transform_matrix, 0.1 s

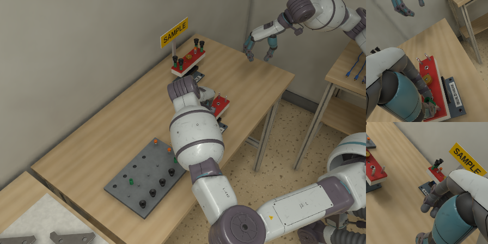R 679 -36 239, 0 0 -100, 83 56 0, 40, tips 22 27 153, 34 88 155, 9 89 154. L 649 335 183, 2 -2 -100, -31 95 -3, 1, tips 22 -42 153, 24 -72 156, 9 -55 82. Camera 92 997 1123, 47 -47 -75, -71 -71 0
right matrix: -0.559 0.829 -0.004 0.679 0.829 0.559 0.000 -0.036 0.002 -0.003 -1.000 0.239; gripper: 0.040; thumb: 0.022 0.027 0.153; index: 0.034 0.088 0.155; middle: 0.009 0.089 0.154
left matrix: -0.950 -0.312 0.016 0.649 -0.313 0.950 -0.023 0.335 -0.008 -0.026 -1.000 0.183; gripper: 0.001; thumb: 0.022 -0.042 0.153; index: 0.024 -0.072 0.156; middle: 0.009 -0.055 0.082

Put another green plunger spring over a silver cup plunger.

right gripper: 0.041; thumb: 0.022 0.028 0.153; middle: 0.009 0.089 0.155
left matrix: -0.950 -0.312 0.016 0.649 -0.313 0.950 -0.023 0.335 -0.008 -0.027 -1.000 0.178; gripper: 0.000; thumb: 0.023 -0.048 0.151; index: 0.025 -0.066 0.154
